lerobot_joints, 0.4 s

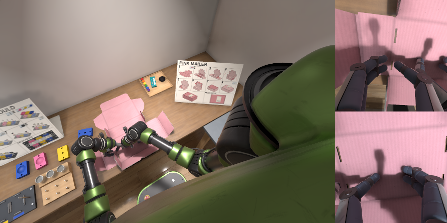R joints -28 -3 91 31 -64 107, 439 8 22, 18 -5 -98, -2 -100 5, 50, tips 0 -34 146, 12 33 147, -12 33 147. L joints -4 -2 95 40 -91 96, 441 122 49, -2 0 -100, 0 -100 0, 13, tips 0 15 145, 12 -16 147, -12 -15 146. Torso joints 725. Base. Camera 87 -34 914, 42 -26 -87, -52 -85 0
{"right_j1.pos": -28.1, "right_j2.pos": -2.9, "right_j3.pos": 91.5, "right_j4.pos": 31.0, "right_j5.pos": -64.2, "right_j6.pos": 107.4, "right_grip.pos": 40, "right_thumb_x.pos": 0.0, "right_thumb_y.pos": -34.2, "right_thumb_z.pos": 145.5, "right_index_x.pos": 11.5, "right_index_y.pos": 33.4, "right_index_z.pos": 146.6, "right_middle_x.pos": -11.5, "right_middle_y.pos": 33.3, "right_middle_z.pos": 146.6, "left_j1.pos": -4.3, "left_j2.pos": -2.2, "left_j3.pos": 95.4, "left_j4.pos": 40.2, "left_j5.pos": -90.8, "left_j6.pos": 95.9, "left_grip.pos": 11, "left_thumb_x.pos": 0.0, "left_thumb_y.pos": 14.7, "left_thumb_z.pos": 144.8, "left_index_x.pos": 11.5, "left_index_y.pos": -16.4, "left_index_z.pos": 147.0, "left_middle_x.pos": -11.5, "left_middle_y.pos": -15.0, "left_middle_z.pos": 146.2, "t1.pos": 725.4, "forward.pos": 0.0, "left.pos": 0.0, "turn_left.pos": 0.0}

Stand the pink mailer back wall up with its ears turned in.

{"right_j1.pos": -28.7, "right_j2.pos": -2.7, "right_j3.pos": 90.6, "right_j4.pos": 29.7, "right_j5.pos": -64.2, "right_j6.pos": 108.1, "right_grip.pos": 42, "right_thumb_x.pos": 0.0, "right_thumb_y.pos": -36.9, "right_thumb_z.pos": 145.8, "right_index_x.pos": 11.5, "right_index_y.pos": 33.6, "right_index_z.pos": 146.6, "right_middle_x.pos": -11.5, "right_middle_y.pos": 33.5, "right_middle_z.pos": 146.6, "left_j1.pos": -3.4, "left_j2.pos": 15.2, "left_j3.pos": 82.7, "left_j4.pos": 41.6, "left_j5.pos": -100.8, "left_j6.pos": 103.6, "left_grip.pos": 20, "left_thumb_x.pos": 0.0, "left_thumb_y.pos": 21.9, "left_thumb_z.pos": 145.1, "left_index_x.pos": 11.5, "left_index_y.pos": -20.7, "left_index_z.pos": 146.4, "left_middle_x.pos": -11.5, "left_middle_y.pos": -20.4, "left_middle_z.pos": 146.2, "t1.pos": 725.2, "forward.pos": 0.0, "left.pos": 0.0, "turn_left.pos": 0.0}
